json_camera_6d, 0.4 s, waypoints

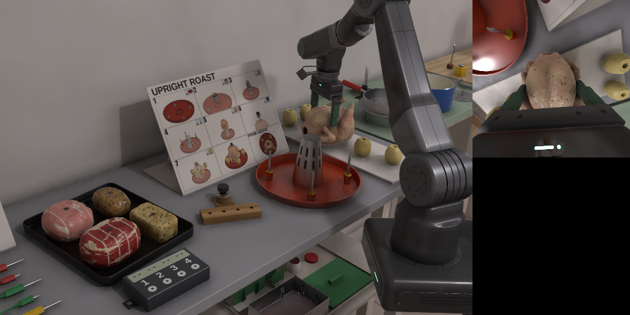R 272 -128 1737, -2 89 45, -41 -42 81, 100. Camera 763, 2 -89 -45
{"arm": {"position": [0.272, -0.128, 1.737], "rotation": [-0.910, 0.169, -0.378, -0.414, -0.417, 0.809], "gripper": 0.100}}

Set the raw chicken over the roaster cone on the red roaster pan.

{"arm": {"position": [0.270, -0.127, 1.733], "rotation": [-0.873, 0.203, -0.444, -0.488, -0.400, 0.776], "gripper": 0.110}}
